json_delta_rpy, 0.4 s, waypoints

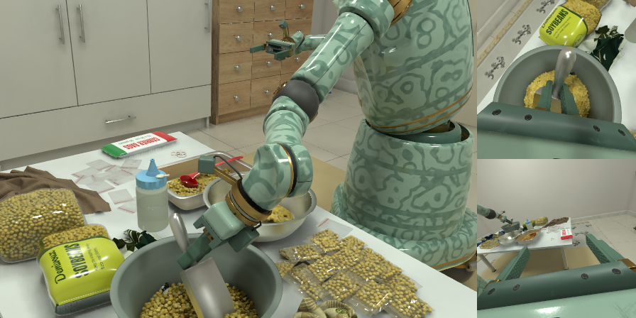R 470 -428 243, 59 80 -7, 81 -59 2, 110. L 517 717 128, 63 2 -77, -35 -89 -30, 17. Camera 393 1298 559, 9 -91 -40, -99 -11 3

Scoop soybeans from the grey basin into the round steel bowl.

{"right": {"position": {"x": -0.2, "y": -0.3, "z": 0.0}, "rotation": {"roll": 0.0, "pitch": -0.1, "yaw": 0.0}}, "left": {"position": {"x": 22.8, "y": -8.7, "z": -14.2}, "rotation": {"roll": 8.8, "pitch": 15.8, "yaw": 2.1}, "grip": 0.00}}
